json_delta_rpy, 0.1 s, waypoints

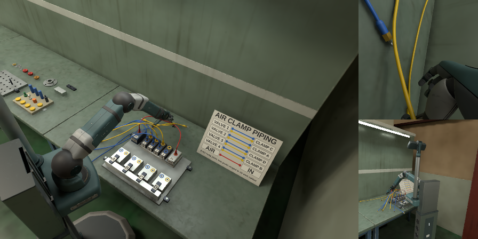R 759 196 49, 51 -39 -77, 47 87 -13, 44, tips 15 7 120, 15 87 121, 7 43 74. Base. Camera 44 -645 1156, 48 53 -70, 79 -60 9

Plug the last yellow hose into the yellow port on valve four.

{"arm": {"position": {"x": 1.6, "y": -1.2, "z": 4.0}, "rotation": {"roll": 0.3, "pitch": 0.0, "yaw": 0.3}, "grip": 0.43, "thumb": {"thumb_x": 0.5, "thumb_y": 2.9, "thumb_z": -3.0}, "index": {"index_x": 0.5, "index_y": -6.1, "index_z": -6.5}, "middle": {"middle_x": 0.0, "middle_y": -0.1, "middle_z": -0.7}}, "base": {"forward": 0.7, "left": 0.0, "turn_left": 0.0}}
